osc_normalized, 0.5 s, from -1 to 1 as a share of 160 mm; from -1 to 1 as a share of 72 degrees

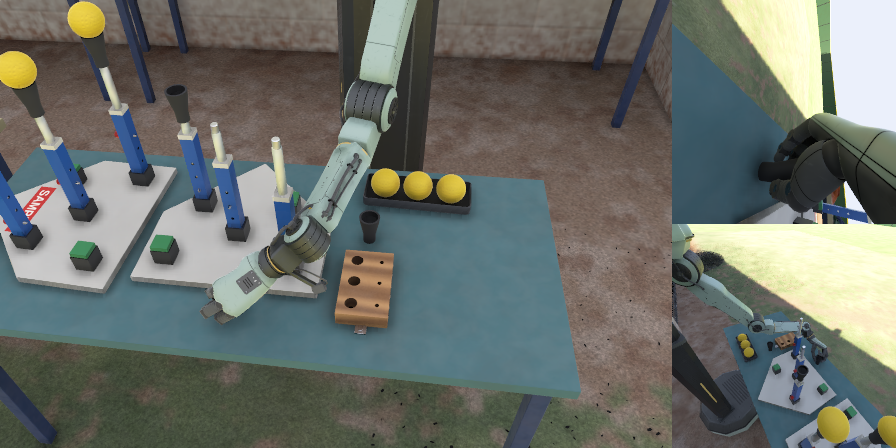R 522 -510 41, -53 -41 -74, 62 -79 0, 26, tips 19 34 148, 32 77 150, 7 80 150, -13 48 74. Base. Camera 1287 -387 991, -70 11 -71, 19 98 -3

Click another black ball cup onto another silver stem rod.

[0.011, 0.020, 0.298, 0.011, 0.005, 0.010, 0.81, 0.000, 0.000, 0.000, 0.000, 0.000, 0.000, 0.000, 0.000, 0.000, 0.000, 0.011, -0.032, 0.000, 0.000, 0.000]
